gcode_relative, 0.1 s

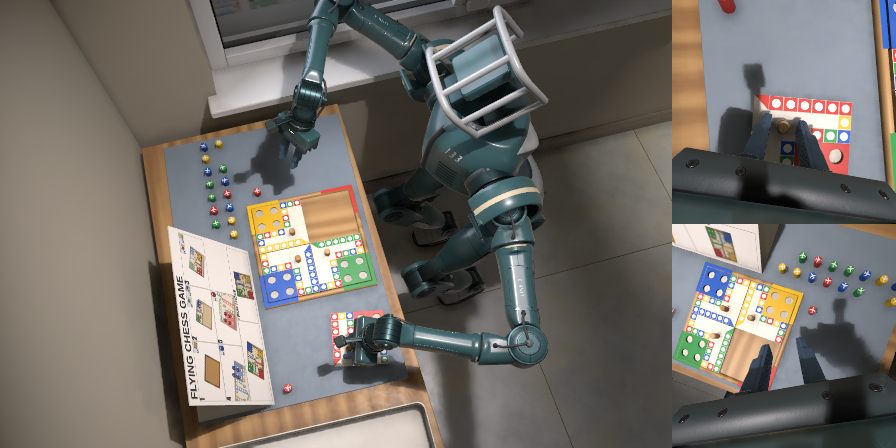R 492 -113 213, 38 18 -91, 44 -90 0, 32. L 490 365 41, 39 -16 -91, -38 -93 0, 32. Base. Camera 592 671 1576, -11 -38 -92, -95 31 -2

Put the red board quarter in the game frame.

T2 G91 G1 X0.1 Y-0.2 Z-1.9
